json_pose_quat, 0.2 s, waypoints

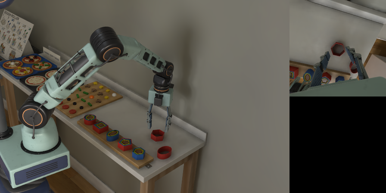R 534 -75 65, 0 1 -100, 62 -78 0, 66. Base. Camera -331 -1152 968, 52 71 -48, 82 -57 5
{"arm": {"position": [0.534, -0.075, 0.065], "rotation": [0.002, -0.944, -0.331, -0.001], "gripper": 0.066}, "base": [0.000, 0.000, 0.000]}

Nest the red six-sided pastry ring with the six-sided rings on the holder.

{"arm": {"position": [0.534, -0.075, 0.052], "rotation": [0.002, -0.942, -0.335, -0.001]}}
